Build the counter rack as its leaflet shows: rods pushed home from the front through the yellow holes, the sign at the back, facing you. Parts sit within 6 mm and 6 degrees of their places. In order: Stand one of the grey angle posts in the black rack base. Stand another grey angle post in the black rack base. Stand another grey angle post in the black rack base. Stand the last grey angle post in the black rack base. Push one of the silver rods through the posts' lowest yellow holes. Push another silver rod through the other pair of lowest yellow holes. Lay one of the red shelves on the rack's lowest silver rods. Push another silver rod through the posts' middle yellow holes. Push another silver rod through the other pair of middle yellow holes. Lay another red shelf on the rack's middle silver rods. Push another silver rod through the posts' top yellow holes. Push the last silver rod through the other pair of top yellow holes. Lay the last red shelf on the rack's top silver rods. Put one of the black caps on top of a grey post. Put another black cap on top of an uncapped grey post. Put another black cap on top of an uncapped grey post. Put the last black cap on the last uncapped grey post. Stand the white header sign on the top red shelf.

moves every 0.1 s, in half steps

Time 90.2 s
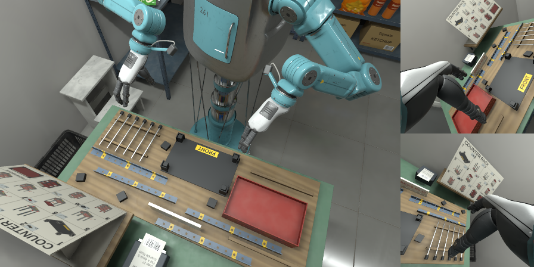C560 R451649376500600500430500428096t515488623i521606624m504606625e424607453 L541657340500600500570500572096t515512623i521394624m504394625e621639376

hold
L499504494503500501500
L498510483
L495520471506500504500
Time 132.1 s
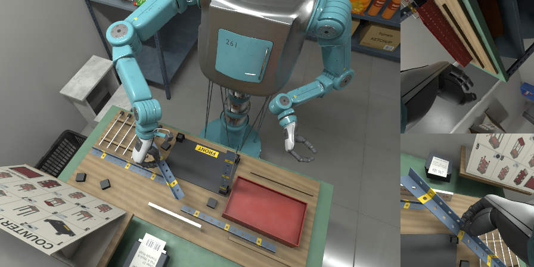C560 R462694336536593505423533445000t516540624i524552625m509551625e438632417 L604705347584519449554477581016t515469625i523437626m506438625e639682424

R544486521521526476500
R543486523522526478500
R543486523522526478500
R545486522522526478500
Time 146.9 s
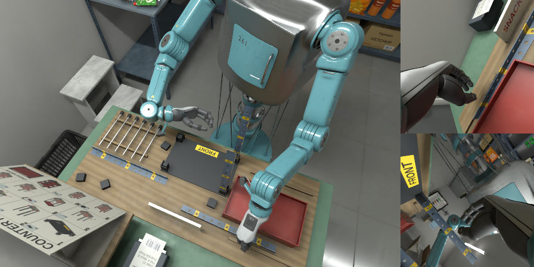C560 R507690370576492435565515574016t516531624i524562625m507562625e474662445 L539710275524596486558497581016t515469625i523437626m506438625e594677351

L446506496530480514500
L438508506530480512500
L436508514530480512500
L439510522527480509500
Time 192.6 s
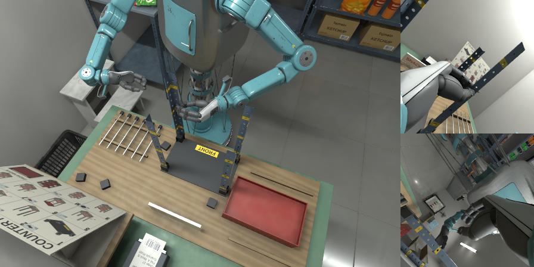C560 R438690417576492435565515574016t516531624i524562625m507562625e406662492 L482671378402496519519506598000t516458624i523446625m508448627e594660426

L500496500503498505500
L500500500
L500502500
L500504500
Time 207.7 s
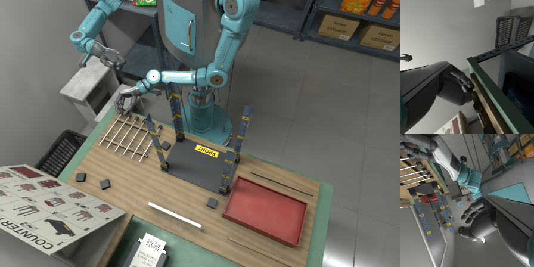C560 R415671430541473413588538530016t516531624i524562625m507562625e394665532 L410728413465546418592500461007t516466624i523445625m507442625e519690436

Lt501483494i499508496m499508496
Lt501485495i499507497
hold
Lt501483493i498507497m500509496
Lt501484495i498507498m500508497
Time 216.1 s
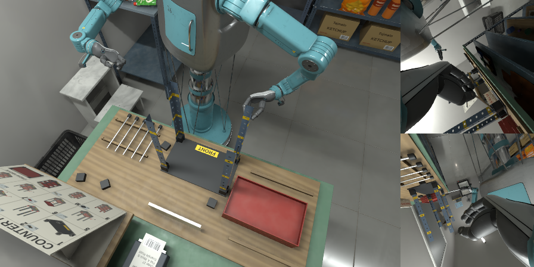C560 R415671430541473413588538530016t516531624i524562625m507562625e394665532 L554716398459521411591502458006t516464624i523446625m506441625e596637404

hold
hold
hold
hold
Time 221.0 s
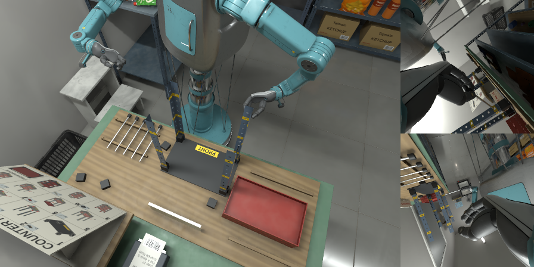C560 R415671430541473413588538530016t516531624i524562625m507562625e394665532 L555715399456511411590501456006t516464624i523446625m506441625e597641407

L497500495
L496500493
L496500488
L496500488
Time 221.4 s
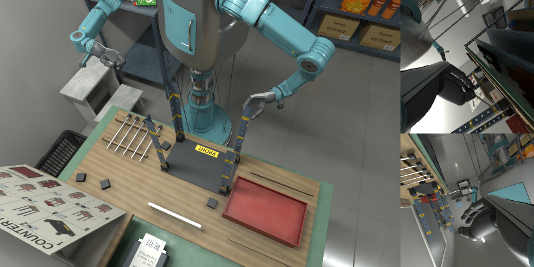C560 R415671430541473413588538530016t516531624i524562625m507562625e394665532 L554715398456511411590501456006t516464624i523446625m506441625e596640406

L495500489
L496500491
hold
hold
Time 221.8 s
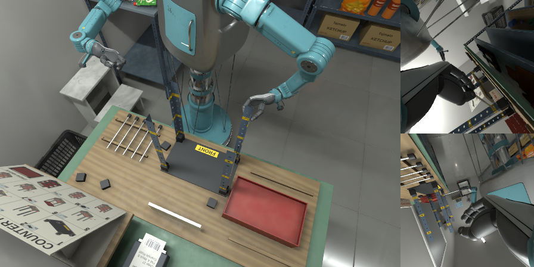C560 R415671430541473413588538530016t516531624i524562625m507562625e394665532 L553715396456511411590501456006t516464624i523446625m506441625e596640405

hold
L496500493
L493500481
L484500463
L477500449
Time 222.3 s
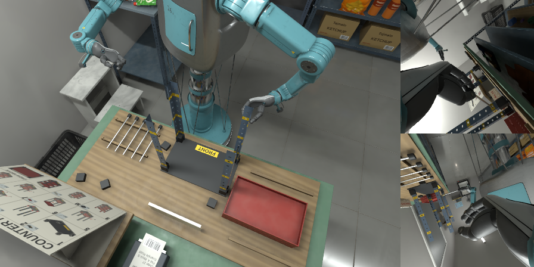C560 R415671430541473413588538530016t516531624i524562625m507562625e394665532 L552715392456511411590501456006t516464624i523446625m506441625e595639403

L472500436498500501500
L468502427
L466502423
L468500422
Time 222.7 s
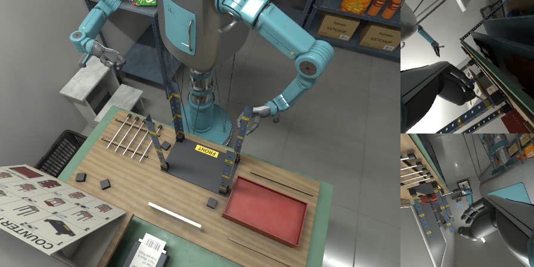C560 R415671430541473413588538530016t516531624i524562625m507562625e394665532 L545715377456510411590501456006t516464624i523446625m506441625e592638399

L470500432
L476500443
L484500459
L489500474
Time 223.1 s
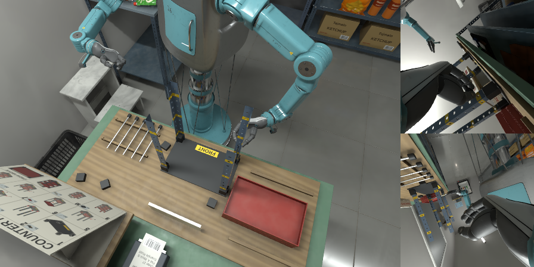C560 R415671430541473413588538530016t516531624i524562625m507562625e394665532 L540715364456510411590501456006t516464624i523446625m506441625e590637396

L494500487
hold
hold
hold
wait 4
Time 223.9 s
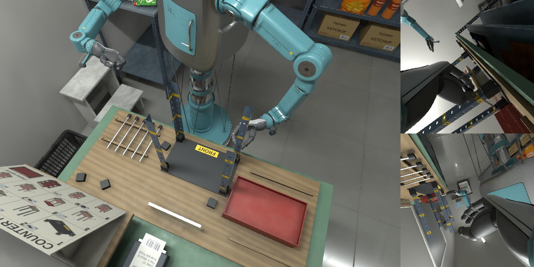C560 R415671430541473413588538530016t516531624i524562625m507562625e394665532 L540716363456510411590501456006t516464624i523446625m506441625e590637396

L500498500502500499500
hold
L499500498
L497500495
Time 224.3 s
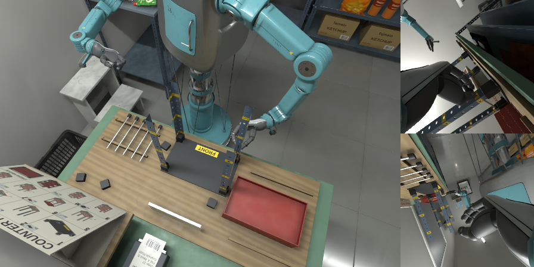C560 R415671430541473413588538530016t516531624i524562625m507562625e394665532 L539715363456511411590501456006t516464624i523446625m506441625e590637396

L496500491
L495500489
L495500489
L500500500
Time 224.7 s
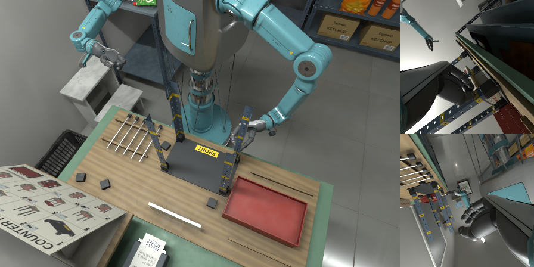C560 R415671430542473413588538530016t516531624i524562625m507562625e394665532 L539715361456511411590501455005t516464623i523446625m506441625e590637395

hold
L500500500
hold
hold
hold
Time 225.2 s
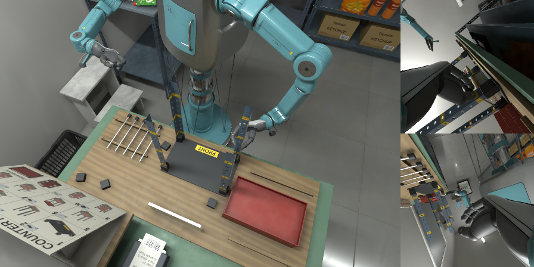C560 R415671430541473413588538530016t516531624i524562625m507562625e394665532 L539715362456511411590501456005t516464623i523446625m506441625e590637395

L503500505
L505498511500498500500
L503500510500496500500
L498500505500494500500
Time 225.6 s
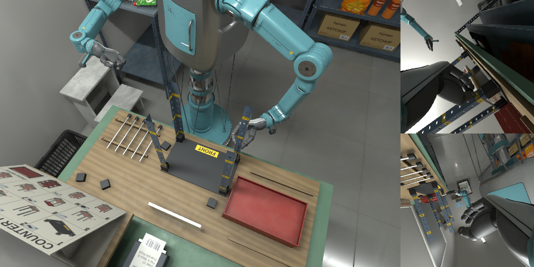C560 R415671430541473413588538530016t516531624i524562625m507562625e394665532 L539715363458511410590501457005t516464624i523446625m506441625e590637396

hold
hold
hold
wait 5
L502500499498504501500
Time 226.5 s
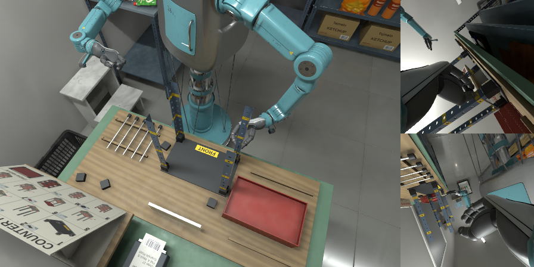C560 R415671430541473413588538530016t516531624i524562625m507562625e394665532 L539715363458511410591501458005t516464624i523446625m506441625e590637396

L501500497
L500500496
L497500495
L496500491
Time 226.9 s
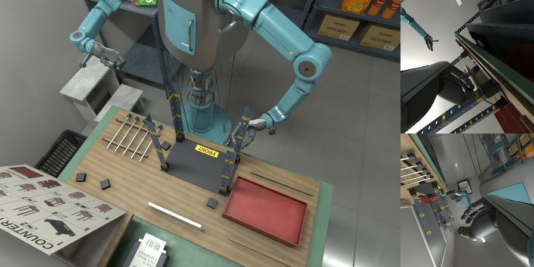C560 R415671430541473413588538530016t516531624i524562625m507562625e394665532 L539715362457510410590501457005t516464624i523446625m506441625e590637396

L495500489
L495500489
L500500500
hold
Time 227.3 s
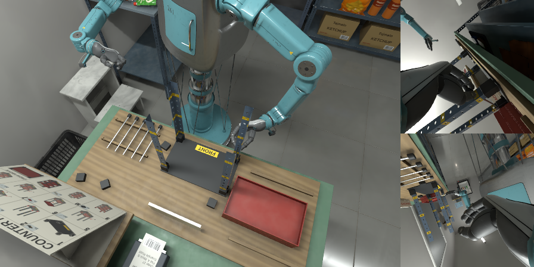C560 R415671430541473413588538530016t516531624i524562625m507562625e394665532 L539715362457510410590501457005t516464623i523446625m506441625e590637396

hold
hold
hold
hold
L503500505498500501500
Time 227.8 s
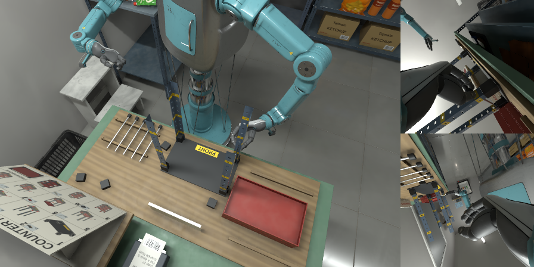C560 R415671430541473413588538530016t516531624i524562625m507562625e394665532 L539715362457510410590501457005t516464623i523446625m506441625e590637396

L505500511
L505502511496502502500
L503502505495502503500
L502502499
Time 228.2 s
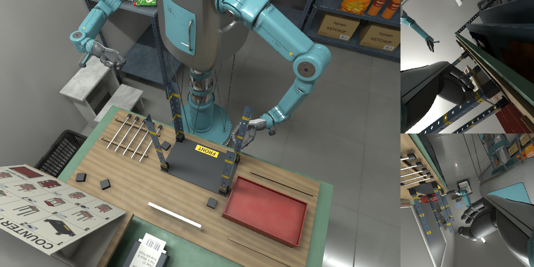C560 R415671430541473413588538530016t516531624i524562625m507562625e394665532 L540716363456507410590501456005t516464623i523446625m506441625e590639397

hold
hold
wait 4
L500500500500502500500
hold
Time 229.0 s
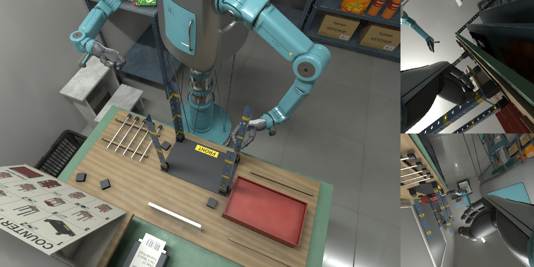C560 R415671430541473413588538530016t516531624i524562625m507562625e394665532 L540716363455507411589501455005t516464623i523446625m506441625e590639397

L499498498
L500498496
L499500494
L496500491
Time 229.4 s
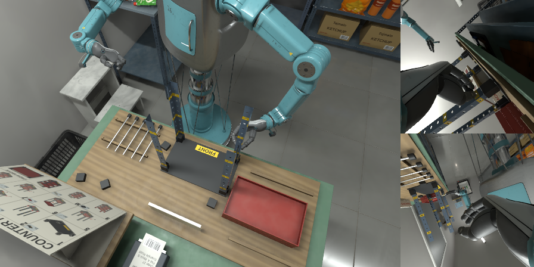C560 R415671430541473413588538530016t516531624i524562625m507562625e394665532 L539716362455507411589501455005t516464623i523446625m506441625e590639397

L495500489
L495500489
L500500500
L500498500500500500500
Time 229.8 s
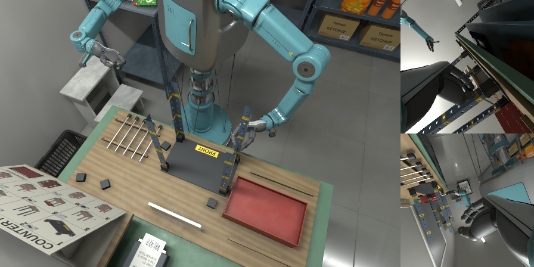C560 R415671430541473413588538530016t516531624i524562625m507562625e394665532 L539716362455507411589501455005t516464623i523446625m506441625e590639397

L500500500
hold
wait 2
L501500502
L504498509
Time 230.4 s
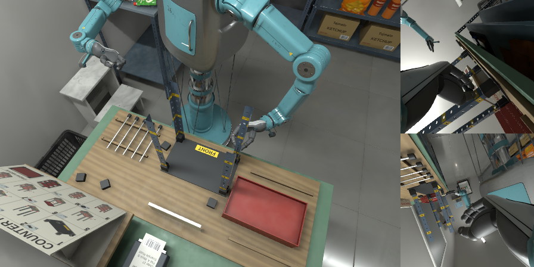C560 R415671430541473413588538530016t516531624i524562625m507562625e394665532 L539716362455508411589501455005t516464623i523446625m506441625e590639397

L510498520
L515500530496502502500
L515502535495502503500
L512506523493502504500
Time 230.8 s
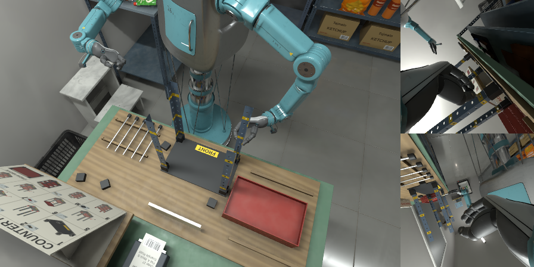C560 R415671430541473413588538530016t516531624i524562625m507562625e394665532 L542716368454505411589501454005t516464623i523446625m506441625e591639398

L504506509493502504500
L501504502495500503500
hold
L500500500
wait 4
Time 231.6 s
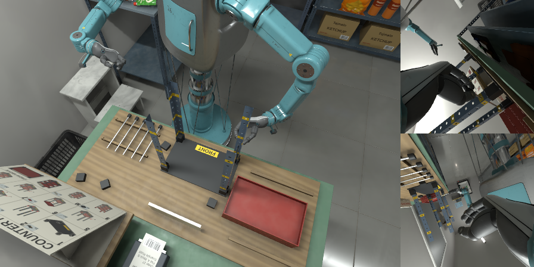C560 R415671430541473413588538530016t516531624i524562625m507562625e394665532 L542716368454502411589501454005t516464623i523446625m506441625e591642400

L497500495
L494500487
L493500481498502501500
L492500479
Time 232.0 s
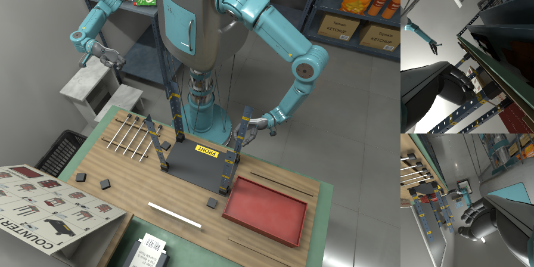C560 R415671430541473413588538530016t516531624i524562625m507562625e394665532 L541716366453501412588501453005t516464623i523446625m506441625e591642399

L493500481
L493500486
L496500491
hold
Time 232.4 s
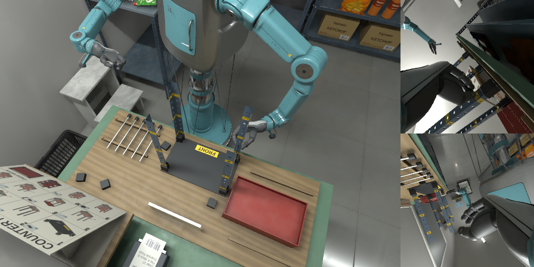C560 R415671430541473413588538530016t516531624i524562625m507562625e394665532 L540716363453501412588501453005t516464623i523446625m506441625e590643399

hold
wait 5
L499500498498500501500
hold
L498500496
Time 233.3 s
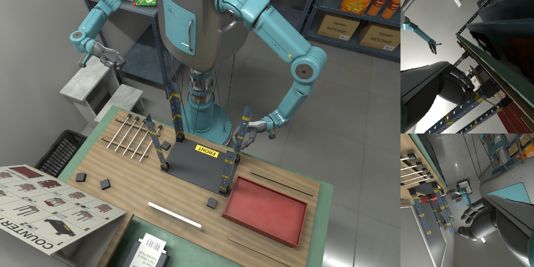C560 R415671430541473413588538530016t516531624i524562625m507562625e394665532 L540716363453500412588501453005t516464623i523446625m506441625e590643399

L497500495
L496500491
L495500489
L495500489498498501500
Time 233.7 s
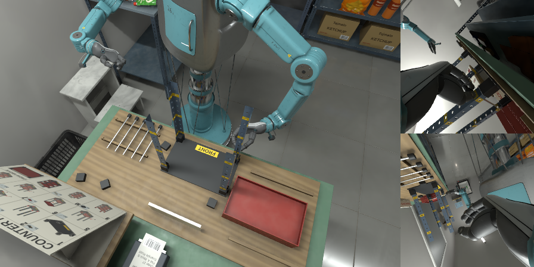C560 R415671430542473413588538530016t516531624i524562625m507562625e394665532 L539716361453500412588501453005t516464623i523446625m506441625e590643399

L495500489498492501500
L500500500500500500500
hold
hold
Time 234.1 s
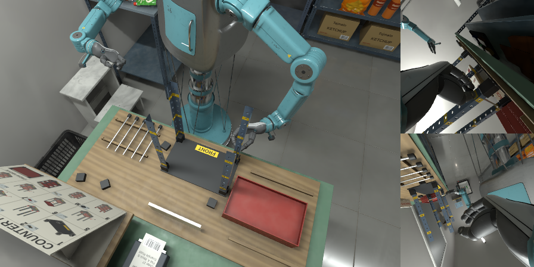C560 R415671429541473413588538530016t516531624i524562625m507562625e394665532 L539717361453500411589501453005t516464623i523446625m506441625e590644399

hold
hold
hold
L503500505
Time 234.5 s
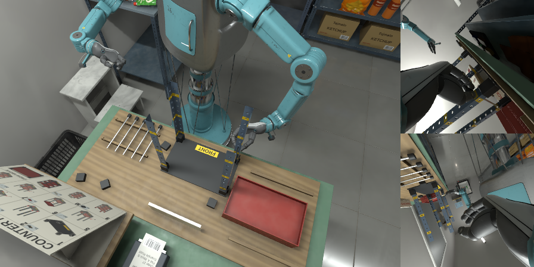C560 R415671430541473413588538530016t516531624i524562625m507562625e394665532 L539717361454500411589501454005t516464623i523446625m506441625e590644399

L504500509
L504500509496500500500
hold
L501502502
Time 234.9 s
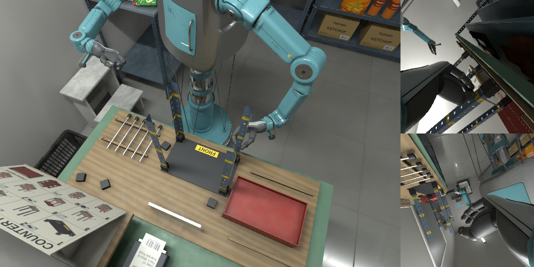C560 R415671430541473413588538530016t516531624i524562625m507562625e394665532 L540717363454498411589500454005t516464623i523446625m506441625e590644400

hold
L500500500
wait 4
L500500500498500501500
L499500498
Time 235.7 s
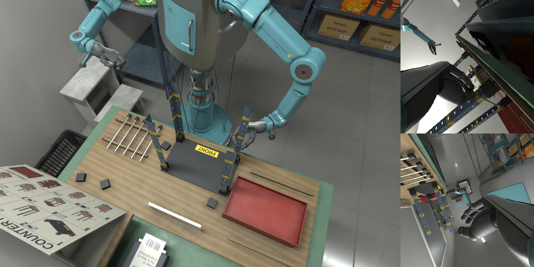C560 R415671430541473413588538530016t516531624i524562625m507562625e394665532 L540717363454498411589500454005t516464623i523446625m506441625e590644400

L498500496
L498500496
L497500495
L496500491
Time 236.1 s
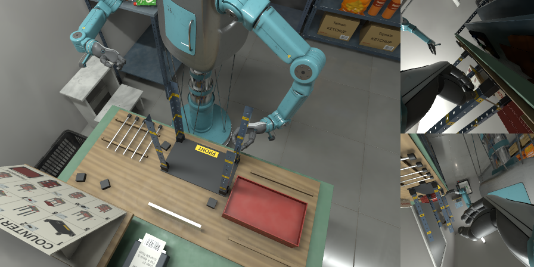C560 R415671430541473413588538530016t516531624i524562625m507562625e394665532 L539717362454498411589500454005t516464623i523446625m506441625e590645400

L495500489
L495500489500498500500
L500500500500500500500
hold
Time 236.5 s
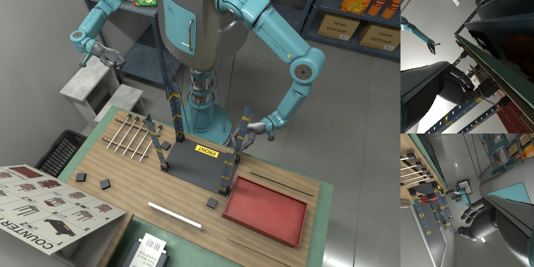C560 R415671430541473413588538530016t516531624i524562625m507562625e394665532 L539717361454498411589500454005t516464623i523446625m506441625e590645400

hold
hold
hold
hold
L502498504500498500500
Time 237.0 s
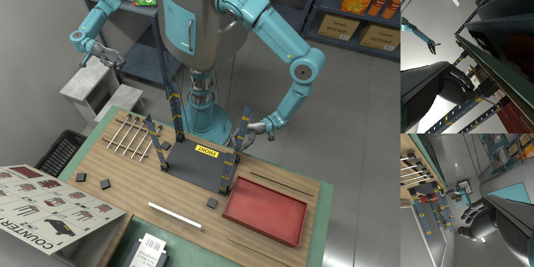C560 R415671430541473413588538530016t516531624i524562625m507562625e394665532 L539717361453498412588500453005t516464623i523446625m506441625e590645400

L504498509500496500500
L503498510503496501500
L498498505504496500500
hold
